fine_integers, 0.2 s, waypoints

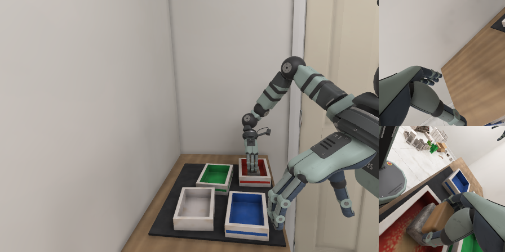R 357 -410 76, 0 0 -100, 15 99 0, 61, tips 13 4 105, 17 77 105, 3 77 105, -10 72 102. L 434 295 330, 0 0 -100, -100 0 0, 81, tips 13 10 103, 18 -89 104, 3 -89 105, -11 -90 102. Base. Camera 579 604 547, 4 -96 -26, -100 -3 -7
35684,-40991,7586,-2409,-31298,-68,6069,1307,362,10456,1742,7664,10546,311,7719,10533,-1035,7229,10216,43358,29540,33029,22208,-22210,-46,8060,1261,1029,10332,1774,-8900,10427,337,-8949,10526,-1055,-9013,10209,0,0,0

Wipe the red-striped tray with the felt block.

36275,-41805,7063,-2425,-31311,-57,4581,1377,2658,10258,1722,6270,10553,342,6999,10536,-1039,7240,10216,43255,29611,33047,22211,-22209,-13,8060,1261,1029,10332,1774,-8900,10427,337,-8949,10526,-1055,-9013,10209,-15,-17,-1
